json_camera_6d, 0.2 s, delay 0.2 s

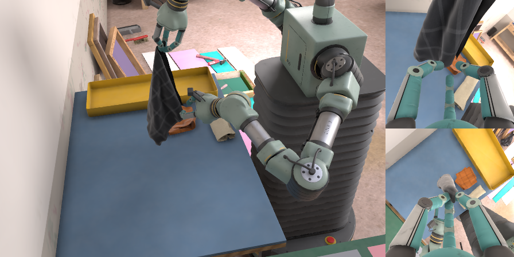R -87 -252 1198, -28 61 74, 81 -27 53, 0, tips 0 -7 148, 8 5 149, -7 1 148. L -11 -63 1308, -56 -1 83, 5 -100 2, 28, tips 0 22 147, 19 -11 146, -19 -11 147. Base. Camera 961, -5 -78 -62
{"right": {"position": [-0.087, -0.252, 1.198], "rotation": [-0.519, -0.745, 0.418, 0.808, -0.268, 0.525], "gripper": 0.000, "thumb": [0.000, -0.007, 0.148], "index": [0.008, 0.005, 0.149], "middle": [-0.007, 0.001, 0.148]}, "left": {"position": [-0.011, -0.063, 1.308], "rotation": [-0.824, -0.053, -0.563, 0.050, -0.999, 0.022], "gripper": 0.028, "thumb": [0.000, 0.022, 0.147], "index": [0.019, -0.011, 0.146], "middle": [-0.019, -0.011, 0.147]}, "base": [0.000, 0.000, 0.000]}

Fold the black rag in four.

{"right": {"position": [-0.092, -0.258, 1.206], "rotation": [-0.412, -0.790, 0.453, 0.875, -0.206, 0.438], "gripper": 0.017, "thumb": [0.000, 0.011, 0.137], "index": [-0.017, -0.010, 0.132], "middle": [0.016, -0.009, 0.131]}, "left": {"position": [-0.013, -0.084, 1.315], "rotation": [-0.786, -0.019, -0.618, 0.001, -1.000, 0.030], "gripper": 0.028, "thumb": [0.000, 0.022, 0.147], "index": [0.019, -0.011, 0.147], "middle": [-0.019, -0.011, 0.147]}, "base": [0.000, 0.000, 0.000]}
